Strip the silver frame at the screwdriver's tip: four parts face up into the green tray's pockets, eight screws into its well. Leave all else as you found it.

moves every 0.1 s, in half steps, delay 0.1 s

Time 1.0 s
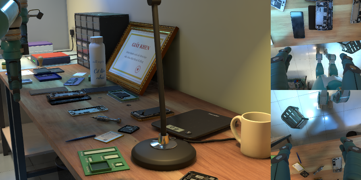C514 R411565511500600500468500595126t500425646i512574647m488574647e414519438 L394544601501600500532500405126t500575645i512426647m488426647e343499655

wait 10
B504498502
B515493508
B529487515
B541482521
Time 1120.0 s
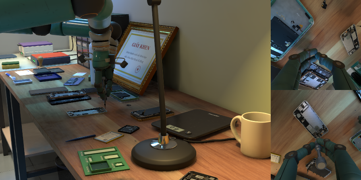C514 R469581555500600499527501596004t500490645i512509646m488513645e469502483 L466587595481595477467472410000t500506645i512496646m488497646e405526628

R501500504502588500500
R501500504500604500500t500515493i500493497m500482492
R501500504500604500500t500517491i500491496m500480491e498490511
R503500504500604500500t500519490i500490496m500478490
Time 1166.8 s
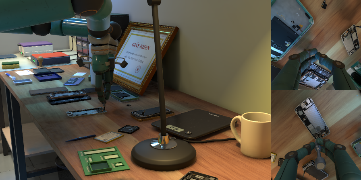C514 R469584554500600500506500600003t500491645i512509646m488513645e469500483 L466587595481595477466472410000t500506645i512496646m488497646e405526628

R503504495498396500500
R503504495498396500500
R504504497498402500500e501506496
R504504497500438500500
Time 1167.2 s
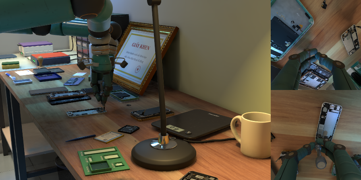C514 R469584553500600500429500570003t500491645i512509646m488513645e469502482 L466587595481595477467472410000t500506645i512496646m488497646e405526628

R502504498500476500500
hold
hold
Ri500489495
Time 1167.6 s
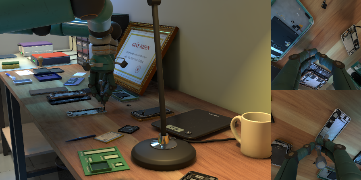C514 R470584553500600500417500555003t500491645i512509646m488513645e469502482 L466587595481595477466472410000t500506645i512496646m488497646e405526629

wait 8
R502504500498476500500
R504504499498448500500
R504506499498430500500e500504502
R504506499498420500500
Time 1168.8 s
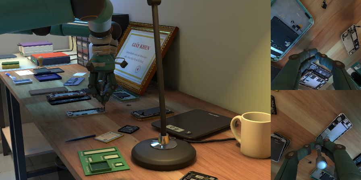C514 R470584553500600500404500527003t500491645i512509646m488513645e469503482 L466587595481595477467472410000t500506645i512496646m488497646e405526629

R504506499498414500500
R504506499500414500500
R504506501500414500500e501504504
R502506502498414500500
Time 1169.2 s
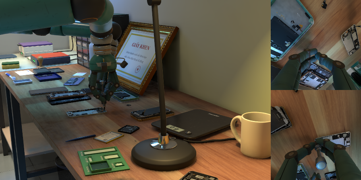C514 R471584554500600501404500473003t500491645i512508646m488513645e470504482 L466587595481595477467472410000t500506645i512496646m488497646e405526628

R502506502498412500500
R502506502498412500500
R500506502498414500500e500504502
R500506502500420500500
